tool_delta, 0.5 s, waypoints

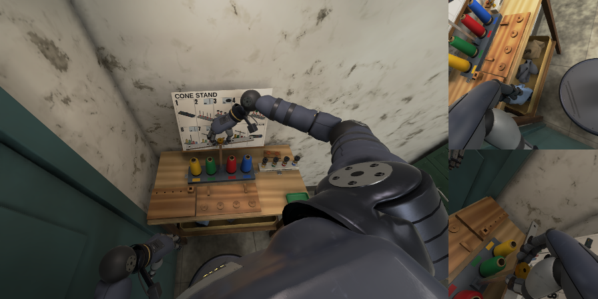R -16 549 474, -4 100 8, -98 -3 -20, 30, tips 25 25 124, 23 70 125, 6 70 125, -10 40 66, -21 39 60. L -199 682 57, -14 96 -24, -58 -28 -77, 96, tips 15 12 123, 21 -106 124, 4 -106 125, -13 -107 122, -28 -104 102. Base. Head -33 52. Camera 824, 0 79 62, 100 0 0

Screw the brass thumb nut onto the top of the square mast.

R494500499499499456502t487499500i500500500m500500500r500500500l500500500 L499499500500500500500 B500500500 E501500
